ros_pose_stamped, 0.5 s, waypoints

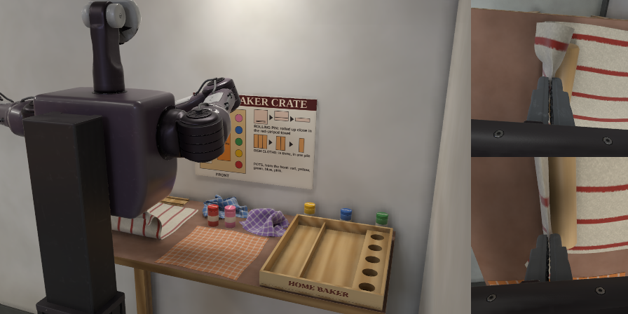R 333 120 98, 0 0 -100, 100 -2 0, 2. L 337 319 98, 0 0 -100, 100 -2 0, 2. Base. Camera -828 -661 672, 89 35 -28, 37 -93 0
right_pose: {position: {x: 0.3333, y: 0.1201, z: 0.0978}, orientation: {x: 0.713, y: 0.701, z: -0.001, w: 0.002}}
right_gripper: {position: 0.0020}
left_pose: {position: {x: 0.3366, y: 0.3195, z: 0.0978}, orientation: {x: -0.713, y: -0.702, z: 0.002, w: 0.001}}
left_gripper: {position: 0.0020}
base: {forward: 0.0000, left: 0.0000, turn_left: 0.000}

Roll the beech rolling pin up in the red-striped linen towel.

right_pose: {position: {x: 0.3701, y: 0.1204, z: 0.0839}, orientation: {x: 0.713, y: 0.701, z: 0.000, w: 0.002}}
right_gripper: {position: 0.0029}
left_pose: {position: {x: 0.3732, y: 0.3201, z: 0.0842}, orientation: {x: -0.712, y: -0.702, z: 0.001, w: 0.001}}
left_gripper: {position: 0.0029}
